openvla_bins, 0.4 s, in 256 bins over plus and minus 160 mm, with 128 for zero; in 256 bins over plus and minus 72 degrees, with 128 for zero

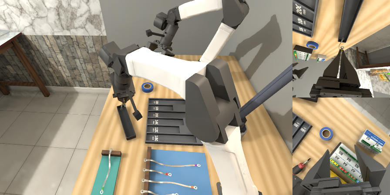R 27 -201 832, -42 79 45, -67 -60 43, 75. L -89 16 639, -19 30 94, -95 20 -25, 5. Camera 1367, -3 -71 -70

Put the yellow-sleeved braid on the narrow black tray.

128 128 128 128 128 128 255 137 180 120 118 132 121 0
